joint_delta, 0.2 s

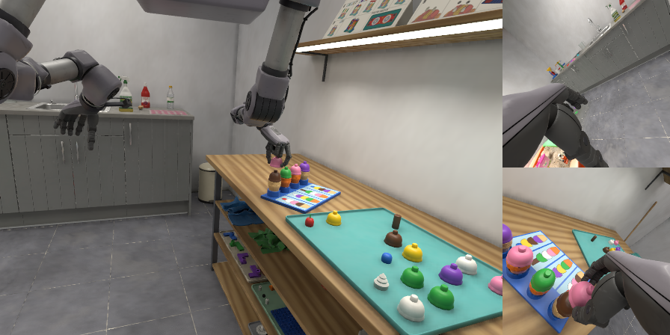R joints 14 -6 70 -34 -108 129, 403 -314 929, 0 1 -100, -64 -76 -1, 41, tips 16 17 124, 23 74 126, 5 73 126, -12 41 60, -27 39 54. L joints -30 23 132 157 76 -125, 312 333 1008, 9 21 -97, -76 -61 -21, 96, tips 15 12 123, 26 -105 124, 5 -106 125, -16 -106 122, -40 -102 103. Torso joints 662. Base. Camera -678 14 1211, 94 -20 -27, -19 -98 8

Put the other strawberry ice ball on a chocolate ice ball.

R504502470507524516485t501505500i500497499m500498499r500500500l500500500 B500500500
